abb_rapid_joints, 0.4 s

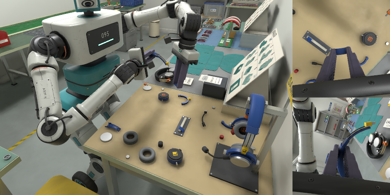R joints 46 34 -55 124 -75 35 -140, 317 118 251, -11 99 -6, 21 -4 -98, 15. L joints 108 20 -100 80 -66 90 -69, 478 66 164, -11 -5 -99, -79 61 5, 27. Torso joints 287. Base. Camera 746 -636 592, -43 71 -56, 86 52 -1
T_ROB_R: MoveAbsJ [45.8,33.5,-55.0,124.4,-75.5,35.4,-139.8], vmax, fine, tool0;
T_ROB_R: g_MoveTo 14.9;
T_ROB_L: MoveAbsJ [108.0,19.7,-100.4,80.4,-65.7,89.5,-68.8], vmax, fine, tool0;
T_ROB_L: g_MoveTo 26.5;
Set_torso [287.4];
Set_base [0.0,0.0,0.0];

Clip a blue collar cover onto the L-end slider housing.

T_ROB_R: MoveAbsJ [45.7,33.6,-55.1,124.4,-75.5,35.4,-139.8], vmax, fine, tool0;
T_ROB_R: g_MoveTo 0.0;
T_ROB_L: MoveAbsJ [110.5,26.0,-91.2,85.0,-59.6,100.7,-94.8], vmax, fine, tool0;
T_ROB_L: g_MoveTo 0.0;
